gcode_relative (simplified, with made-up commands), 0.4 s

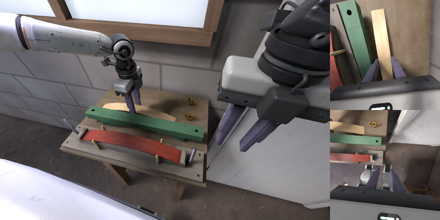R 319 -66 224, 0 0 -100, 0 -100 0, 37. L 479 274 50, 0 1 -100, 100 6 0, 44. Base. Head 18 48. Camera 145 25 472, 63 21 -74, 32 -95 0

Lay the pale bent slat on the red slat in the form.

T2 G91 G1 X-0.8 Y-0.2 Z43.0 A0.0 B0.0 C0.0 S36.1
